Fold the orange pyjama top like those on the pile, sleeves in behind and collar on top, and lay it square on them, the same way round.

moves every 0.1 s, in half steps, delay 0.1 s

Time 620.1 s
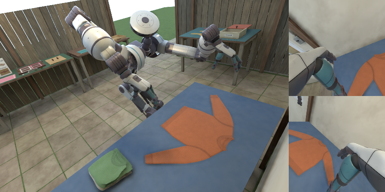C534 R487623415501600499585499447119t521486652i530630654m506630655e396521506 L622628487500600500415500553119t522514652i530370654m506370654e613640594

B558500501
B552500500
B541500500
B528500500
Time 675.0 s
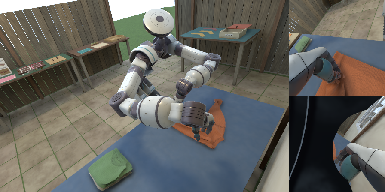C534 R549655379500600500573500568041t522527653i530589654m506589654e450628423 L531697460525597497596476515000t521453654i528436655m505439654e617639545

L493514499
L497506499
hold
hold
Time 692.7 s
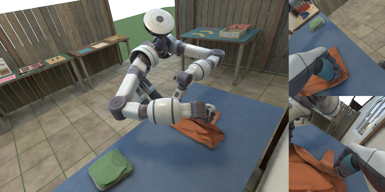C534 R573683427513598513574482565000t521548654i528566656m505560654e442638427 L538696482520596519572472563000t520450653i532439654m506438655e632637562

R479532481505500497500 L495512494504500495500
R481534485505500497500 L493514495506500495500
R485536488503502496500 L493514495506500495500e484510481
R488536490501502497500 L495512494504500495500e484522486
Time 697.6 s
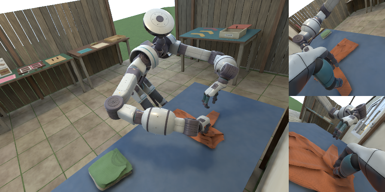C534 R567698422518597518573474564000t521548654i528566656m505560654e437638429 L594683467501600501589498545045t521475653i530409654m506409654e640647581

L533536485498504501500
L522526491
L515518495498502501500
L507508496
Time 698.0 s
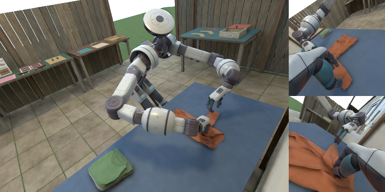C534 R567698421518597518573474564000t521548654i528566656m505560654e437638429 L600690464500600500590500543045t521475653i530409654m506409654e638651581

hold
L500500500
hold
hold
L502504499
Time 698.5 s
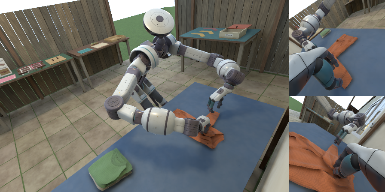C534 R566698422518597518573474564000t521548654i528566656m505560654e437638429 L600691464500600500591500542045t521475653i530409654m506409654e638652581

L503510501500498500500
L504520503e504502507
L507526505500498500500
L509528504499496498500
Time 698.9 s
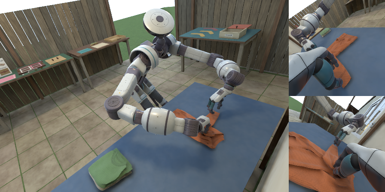C534 R566698422518597518573474564000t521548654i528566656m505560654e437638429 L601694464500600500590500543045t521475653i530409654m506409654e638652581

L509528504
L507528505500498500500
L505528506500498500500
L505524504500498500500
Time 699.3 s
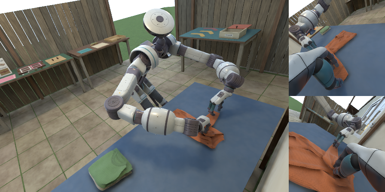C534 R567698422518597518573474564000t521548654i528566656m505560654e437638429 L603700465500600500589500545045t521475653i530409654m506409654e638655583

L503514501500498500500
L502506499
hold
hold
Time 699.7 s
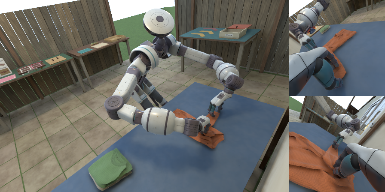C534 R566698422518597518573474564000t521548654i528566656m505560654e437638429 L603703466500600500589500546045t521475653i530409654m506409654e638657584

hold
L500502500
L500504500
L500506500
L500506500
L500508500
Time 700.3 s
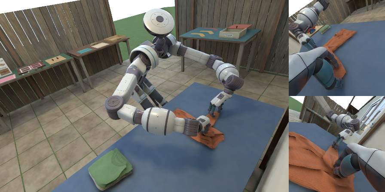C534 R567698422518597518573474564000t521548654i528566656m505560654e437638429 L603704466500600500589500546045t521475653i530409654m506410654e638657585

hold
hold
Li500500501
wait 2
Lt500496500i500502500m500503500
L497508499t500495500i500506500m500504500
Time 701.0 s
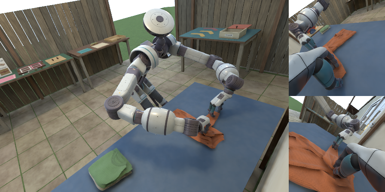C534 R566698422519597518573474564000t521548654i528566656m505560654e437638429 L603704466500600499589501546044t521475653i530410655m506410654e638658585

L496508497m500505500
L496508497t500496500i500506500m500504500
L496508497t500497500i500506500m500504500
L496508497t500497500i500506500m500504500
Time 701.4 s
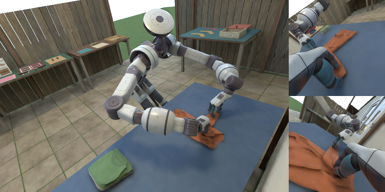C534 R566698422519597518573474564000t521548654i528566656m505560654e437638429 L602704465499600499589501546035t522470653i530415655m506415654e637658584

L496508497t500496500i500506500m500504500
L496508497i500506499m500504500
L496508497t500496500i500506499m500504500
L497508499t500496500i500506500m500504500
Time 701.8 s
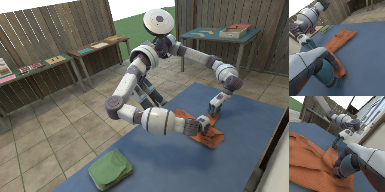C534 R566698422519597518573474564000t521548654i528566656m505560654e437638429 L601704464499600499589501546025t522466653i530421655m506420654e637658583

L496506500t499496500m500504500
L495508498t500495500i500504500m500504500
L495508498t500495500i500505500m500504500
L496508497t500495500i500504500m500504500
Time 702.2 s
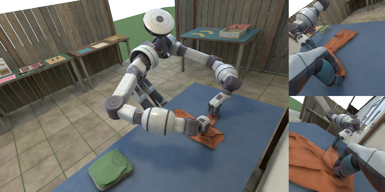C534 R566698422518597518573474564000t521548654i528566656m505560654e437638429 L600704464500600499589500546015t521462653i530428654m506425654e637658583

L496508497t500495500i500504501m500504501
L495508498t500495500i500505500m500504501
Lt500494500i500505500m500504500
Lt500494500i500506500m500505500
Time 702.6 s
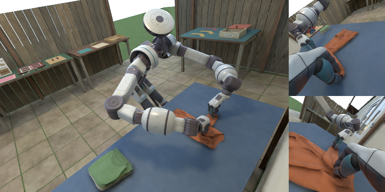C534 R566698422519597518573474564000t521548654i528566656m505560654e437638429 L599704463500600500589500546004t522457654i530434655m506430655e636658582

L501506502t500494499m500505500
Lt499492499m500505500
L500508500t500497499i500501500m500506500
Lt501486496i500508497m500503498
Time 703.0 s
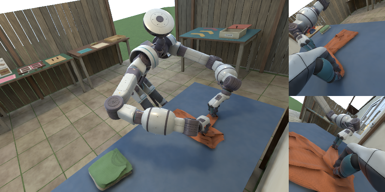C534 R566698422519597518573474564000t521548654i528566656m505560654e437638429 L599703463500600500589500546000t522455654i530436655m506435655e636658582

Lt502475491i499516494m500506496
Lt503466487i498522491m501508495
hold
hold
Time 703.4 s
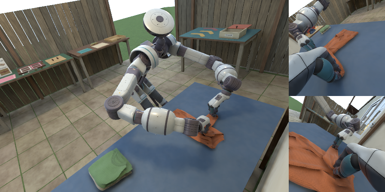C534 R566698422518597518573474564000t521548654i528566656m505560654e437638429 L599704463500600500589500546000t521453654i531437655m506439653e636658582

hold
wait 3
L500498500
L498494501500502500500
L496484500500504500500
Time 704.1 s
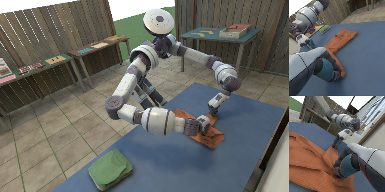C534 R566698422518597518573474564000t521548654i528566656m505560654e437638429 L599703463500600500589500546000t521453654i532438655m507438654e636658582

L493474499500504500500
L490462498500506500500
L486458498500508500500
L481456498500508500500m500508496
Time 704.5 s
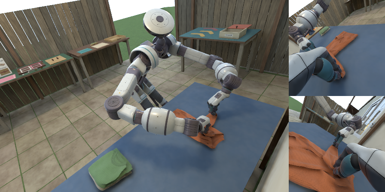C534 R567698422518597518573474564000t521548654i528566656m505560654e437638429 L597698463500600500590500543000t521453654i532438655m507438654e637656580

L479458497503508501500
L476462497502510499500e499474480
L471464497501510497500
L465466498501512497500
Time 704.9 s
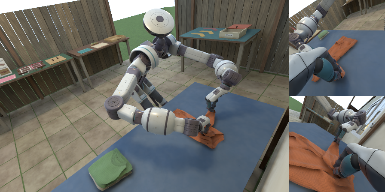C534 R567698422518597518573474564000t521548654i528566656m505560654e437638429 L593689463501600500593499537000t521453654i532439655m506439653e636651577

L462470499500512496500
L456472498500512496500t504468487
L450472499500512496500
L446476500500512496500
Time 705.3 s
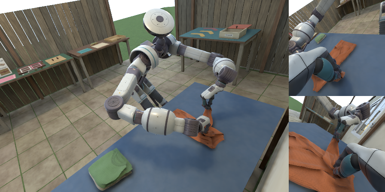C534 R567698422518597518573474564000t521548654i528566656m505560654e437638429 L585682462504600500596496529000t521453654i532439655m506439653e635647572

L446480500500512496500e491480473
L446486500500514496500
L450492499500514496500
L449500501499512494500
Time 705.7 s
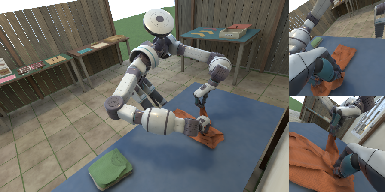C534 R567698422518597518573474564000t521548654i528566656m505560654e437638429 L574678462508600499598493519000t521453654i532439655m506439653e633643566

L449506501501512493500
L447512502501514493500
L447518502498514492500
L449522501498514492500e484494477
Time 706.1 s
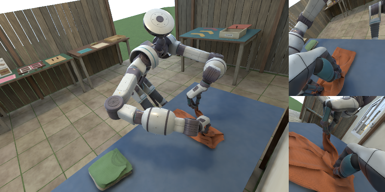C534 R567698422518597518573474564000t521548654i528566656m505560654e437638429 L563679463512599498599488510000t521453654i532439655m506439653e629643560

L450524503498514492500e487478475
L454526503501512493500e494462479
L457530504501512493500e494458479
L463532503499512494500e486480478
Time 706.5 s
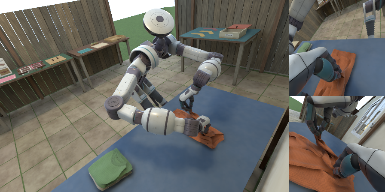C534 R567698422518597518573474564000t521548654i528566656m505560654e437638429 L552684463518598496598482500000t521452654i532439655m506439653e626639555

L467536506499512494500e484500481
L471538506499512494500
L477536503499510494500
L481534503500508496500
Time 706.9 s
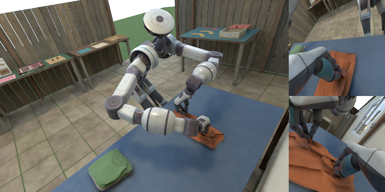C534 R567698422518597518573474564000t521548654i528566656m505560654e437638429 L545692464523597494597476491000t521452654i532439654m506439653e623636551

L486528503500506496500
L490522503501504497500
L494514501501504497500
L496508500
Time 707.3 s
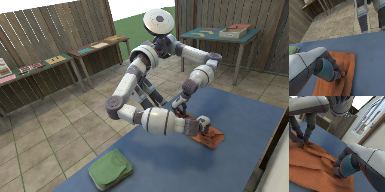C534 R567698422518597518573474564000t521548654i528566656m505560654e437638429 L542698465526596493595473487000t521452654i532439654m506439653e621639548

hold
hold
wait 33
R499500498t503526489i500481492m501496496
Rt501506496i501499499m500510500
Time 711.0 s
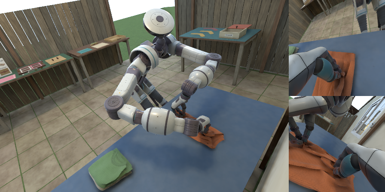C534 R567698422518597518573474564000t521548654i528566656m505560654e437638429 L542699465527596492595472486000t520452654i532439654m506439653e620639548

R497498499t501485499i502516500m500519501 L497500499
R496496497t501479500i502521499m500523501 L496500500
Rt500476500i501522499m501517500 L496500500
R498496496t500488500i500512499m501512500 L496500500
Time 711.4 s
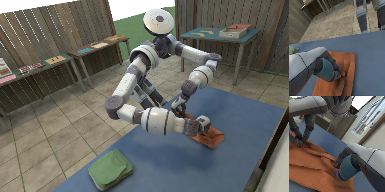C534 R566698421518597518573474564018t522538653i530577655m505577655e436637429 L541699464527596493595472486000t520452654i532439654m506439653e620639548

Rt500497500i500504500m500506500
R498496496 L497500499
L497500499
R497496499 L496500500
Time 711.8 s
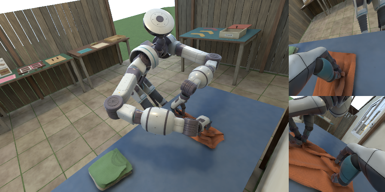C534 R566697421518597518573474564041t522527653i530589655m506589654e436637429 L541699464527596492595472486000t520452654i532439654m506439653e619639547

R497494499 L496500500
R498486496498500501500 L496500500
R498476496496502502500 L494500501
R495470496 L491502500
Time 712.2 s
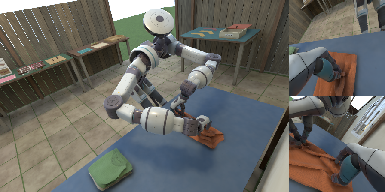C534 R565695420518597518573474564041t522527653i530589655m506589654e436636429 L540699464527596492595472486000t520452654i532439654m506439653e619639547

R495466496497502504500 L491502500
R495466496497502504500 L491500500
R497464495497502504500 L491500500
R497466495 L491500500
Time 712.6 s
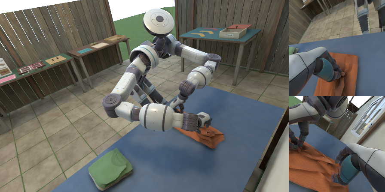C534 R564688419516597515574477563041t522527653i530589655m506589654e434633429 L538699464527596492595472486000t520452654i532439654m506439653e618640546

R497474495498502501500 L492500502
R496484497498502501500
R499490498 L498500501
R500496500
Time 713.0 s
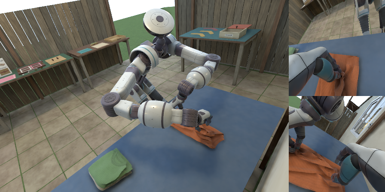C534 R564683418516598514576479562041t522527653i530589655m506589654e434631429 L536699465527596492595472486000t520452654i532439654m506439654e618640546

hold
hold
R499498498501502502500 L497500499i496518492m501507496
R498494496501504502500 Lt503480492i497508496m500499498
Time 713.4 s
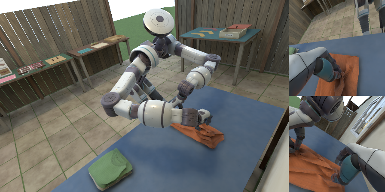C534 R564682418515598514576479562041t522527653i530589655m506589654e434631429 L536699465527596492595472486000t520452654i532439654m506438654e618640546

R498490492501508502500 L497498499t502503498i499488501m500484501
R498486492501510502500 L496496502t501520500i500475500m500478502
R496486493499510503500 L496496502t502524500i498477500m501481500
R495486491499510503500 L496496500i498482499m500485500
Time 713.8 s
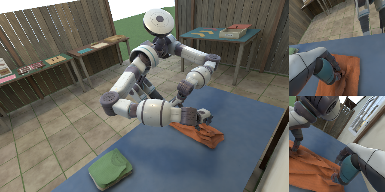C534 R563680416514598514580480557041t522527653i530589655m506589654e433630429 L535699465527596492595472486018t521461653i531423655m506421655e617640545

R497486490501510502500 L496496500t500507500i499493500m500493500
R497486490501510502500 L496498500
R495486491499510503500 L496498500
R495486491499510503500 L496498500t500499500
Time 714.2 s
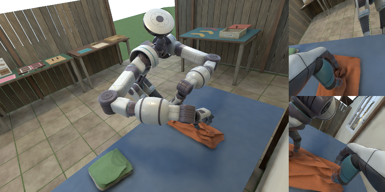C534 R562677415514598513584482551041t522527653i530589655m506589654e431627429 L535698465527596492595472486042t521474653i530411655m506411654e617639545

R496490493501508502500 L496496502
R499492494501506502500 L496496502e502492499
R498492492501506502500 L498492501500498500500e505488502
R496492493501508502500 L498484501498496501500
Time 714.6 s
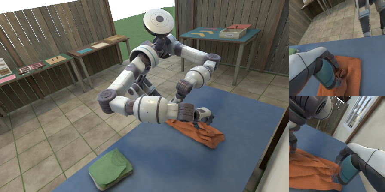C534 R562675413513598512587483546041t522527653i530589655m506589654e429625430 L534697465527596492595472486041t521473653i530411655m506411654e617639544

R494488488501514502500 L496472502499496503500
R495484485502518504500 L496462505499494503500
R493482481502520504500 L496458505501492502500
R493482481502520504500 L496458505501492502500
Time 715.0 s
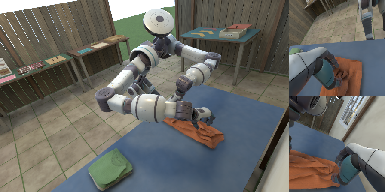C534 R560672410512599512592485536041t522527653i530589655m506589654e427623430 L533691466526596493596473490041t521473653i530411655m506411654e618636545

R494482480501520502500 L495458503499494503500
R495484482501520502500 L495460503499494503500e504478500
R495486485501516502500 L496470502499494503500e507470501
R495490489501510502500 L498478501e507468501
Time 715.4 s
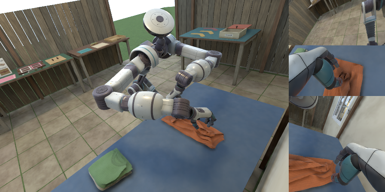C534 R559668406512599511597486522041t522527653i530589655m506589654e425619432 L532682466525597494597475495041t521473653i530411655m506411654e619632545

L499490503501498502500e502482499
R501498497498502501500 L500496500
hold
R501500502
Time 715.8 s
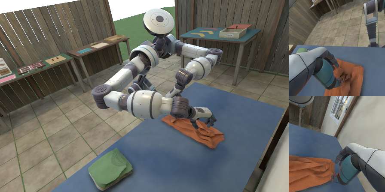C534 R559667405511599511597487519041t522527653i530589655m506589654e424618432 L532680466524597494597476496041t521473653i530411655m506411654e620628545

Rt500499500m500501500 Lt500501500i500499500m500499500
R500500500500502500500t500496500i500504500m500504500 L504498500500496500500t500505500i500495500m500495500
R499498498500504500500t500493500i500507500m500507500 L512494501498492501500t500507500i500493500m500493500
R501498497500506500500 L521488501497488504500m500494500
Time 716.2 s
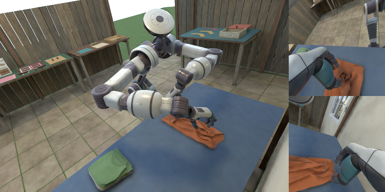C534 R559667405511599511598487518045t522525653i530591655m506591654e424617432 L532680466524597495597476498046t521475653i530408655m506408654e620628546

R502496495501508502500 L528484502497484504500e526474525
R501496493501510502500 L537482501496480505500e535454534
R501496493501512502500t500499500 L543478501495476507500e540462543
R502496495501514502500 L547476501496472509500
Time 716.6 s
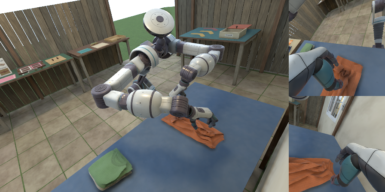C534 R559667404511599511599488511055t521520653i530596655m506596654e423617432 L539676467522597495597479511055t521480653i530404655m506404655e626623551

R504494494501516502500 L549474500496470509500
R503494492501516502500 L548476498495470507500
R501496493501516502500 L546478497495470507500
R501498493501516502500 L544478493493470508500
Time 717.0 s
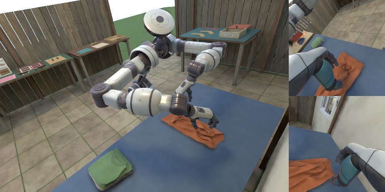C534 R559666402511599510599489500055t521520653i530596655m506596654e422616433 L549671466517598496593485533055t521480653i530404655m506404655e633621561

R502498495501516502500 L544480493493470508500
R502498495501516502500 L541482493495470507500e521492537
R502496495501516502500 L539484489495470507500e521490537
R502498495501514502500 L537488485495470507500e515494530
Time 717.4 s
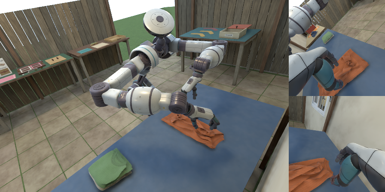C534 R560665401511599510599491487055t521520653i530596655m506596654e421614433 L558666465512599495584492554055t521480653i530404655m506404655e639620569

R503500496501514502500 L535492485495470507500e514500527
R503498496501516502500 L533492481493468508500e513498525
R504500498501514502500 L528498479495470507500
R503498496501512502500 L527498477496470506500
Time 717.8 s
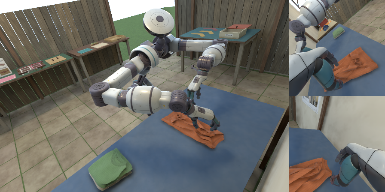C534 R560665400510599510597492476055t521520653i530596655m506596654e421614433 L565665461508599493569499572055t521480653i530404655m506404655e642619575

R502500499501510502500 L526500476498470505500
R502500499500508500500 L525500474498468505500
R504500498500508500500 L525500474498468505500
R504502498501508502500 L525500474498470505500
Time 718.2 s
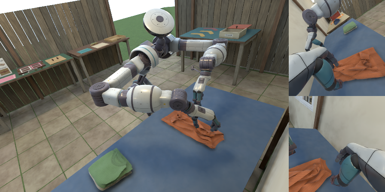C534 R561665400510599510595493469055t521520653i530596655m506596654e421614433 L570665455505600494551503586055t521480653i530404655m506404655e642619576

R504502498501508502500 L525500474499470507500e498494496
R504500498500510500500 L522500473499468507500
R502500499500510500500 L524500472498468505500
R503502501501508502500 L524500472498470505500
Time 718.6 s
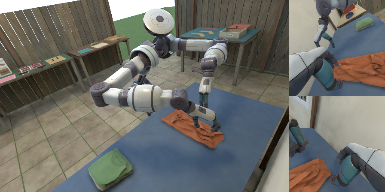C534 R561665399511599509593494463055t521520653i530596655m506596654e421614433 L575665450501600495529505596055t521480653i530404655m506404655e642618575

R503502501501508502500 L524500472498470505500
R504502500500508500500 L523502470500468504500
R504502500500508500500 L521502471500468504500e492496484
R503504501501508502500 L520502469498468505500e491496482
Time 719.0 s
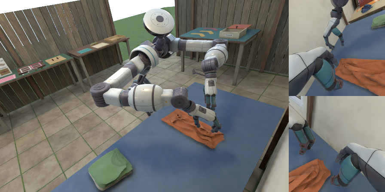C534 R562665399511599509590494457055t521520653i530596655m506596654e422615433 L580665443498600495506505600055t521480653i530404655m506404655e641619573

R503504501501508502500 L520502469498470505500e491498482
R504502500500508500500 L520504469500470504500
R505502502500508500500 L519504468500468504500
R504504503501508502500 L519504468498468505500
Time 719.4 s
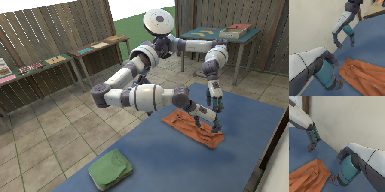C534 R563666399510599509587495452055t521520653i530596655m506596654e423616433 L584666437494600494483505598055t521480653i530404655m506404655e638618569

R504504503501508502500 L519504466498470505500
R504504503500508500500 L517504467500470504500
R504504503500508500500 L515504468500472504500e481498472
R502504504501508502500 L511504472500476504500e483496475
